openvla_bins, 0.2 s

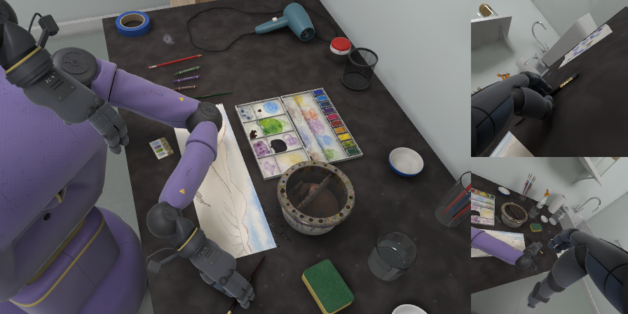R -227 -43 631, -2 60 80, 88 38 -27, 83, tips 17 -11 104, 26 92 107, 7 92 107. L -12 278 826, 37 73 57, -76 -12 64, 18, tips 22 -52 94, 26 -86 107, 7 -86 107. Camera 826, 1 -60 -80

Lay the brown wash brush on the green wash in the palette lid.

128 128 128 128 128 128 255 128 128 128 128 128 128 128 128 128 128 128 128 128 128 128 36 132 126 128 128 130 128 128 130 128
